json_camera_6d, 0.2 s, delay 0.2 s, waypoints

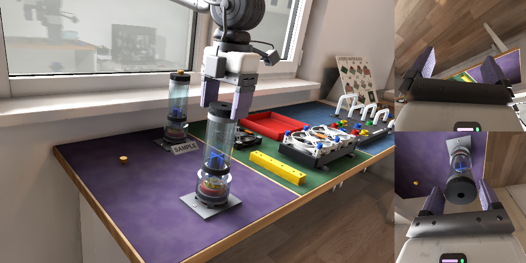R 51 -49 545, -11 93 35, 66 33 -68, 70. L 354 36 223, -10 93 36, -99 -13 6, 94. Base. Camera 360, 10 -93 -36
{"right": {"position": [0.051, -0.049, 0.545], "rotation": [0.748, -0.159, 0.645, 0.656, 0.333, -0.678], "gripper": 0.070}, "left": {"position": [0.354, 0.036, 0.223], "rotation": [-0.098, 0.346, -0.933, -0.990, -0.130, 0.056], "gripper": 0.094}, "base": [0.000, 0.000, 0.000]}

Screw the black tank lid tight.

{"right": {"position": [0.051, -0.049, 0.545], "rotation": [-0.079, -0.367, 0.927, 0.992, 0.066, 0.111], "gripper": 0.070}, "left": {"position": [0.354, 0.036, 0.223], "rotation": [-0.099, 0.347, -0.933, -0.990, -0.131, 0.056], "gripper": 0.094}, "base": [0.000, 0.000, -0.001]}
